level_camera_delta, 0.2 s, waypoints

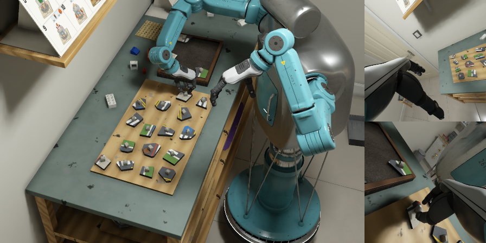R 42 1456 1594, 0 100 0, 100 0 7, 13, tips 15 27 124, 15 67 125, 6 43 74. L 168 1034 1102, 0 100 0, 98 0 21, 96, tips 15 12 123, 21 -106 124, 4 -106 125. Base. Camera 1509, 1 72 70, 100 -2 0

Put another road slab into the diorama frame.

R500511500500500500498t500502500i500499500m500500500 B500500500
